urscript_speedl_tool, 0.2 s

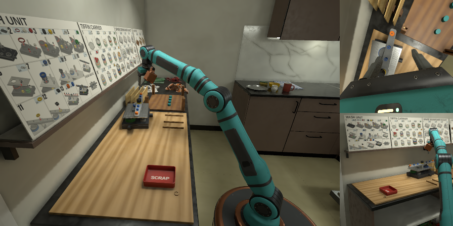R -171 326 1225, -14 97 21, 83 0 55, 80. Camera 579, 1 42 91, 100 -2 0

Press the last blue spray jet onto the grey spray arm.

halt
